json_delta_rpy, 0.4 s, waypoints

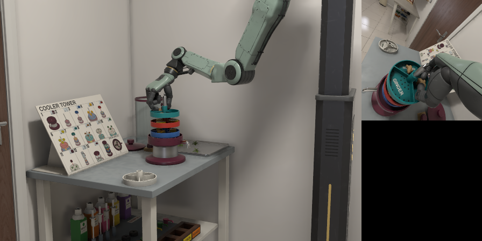R 616 -134 211, 1 2 -100, 60 80 2, 6, tips 22 37 129, 24 71 131, 8 53 81, -14 50 73. Camera -238 1842 548, 35 -92 -17, -93 -36 -1

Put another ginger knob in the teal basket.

{"arm": {"position": {"x": 0.0, "y": 0.0, "z": -2.0}, "rotation": {"roll": 0.0, "pitch": -0.1, "yaw": 0.0}, "grip": 0.00, "thumb": {"thumb_x": 0.4, "thumb_y": 2.8, "thumb_z": -1.3}, "index": {"index_x": 0.1, "index_y": -2.0, "index_z": -1.3}, "middle": {"middle_x": 0.0, "middle_y": 0.0, "middle_z": -0.1}, "ring": {"ring_x": 0.0, "ring_y": 0.0, "ring_z": -0.1}}}
